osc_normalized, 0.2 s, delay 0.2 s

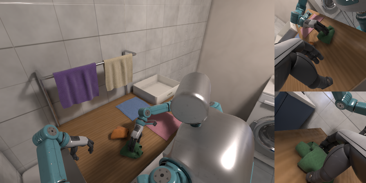R 412 56 28, -6 31 -95, -19 93 32, 63, tips 15 5 124, 21 84 125, 4 83 125. L 517 318 143, 0 1 -100, 18 98 1, 50, tips 15 -14 124, 21 -79 126, 4 -79 125. Base. Camera 30 456 762, 57 -64 -51, -75 -66 -1

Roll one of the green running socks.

[-0.002, 0.007, -0.005, 0.009, 0.004, -0.002, 0.02, 0.000, 0.019, 0.003, 0.000, -0.018, 0.000, 0.000, -0.018, 0.000, 0.000, 0.000, 0.000, 0.000, 0.000, 0.000, -0.05, 0.000, 0.000, 0.000, 0.000, 0.000, 0.000, 0.000, 0.000, 0.000, 0.000, 0.000, 0.000]
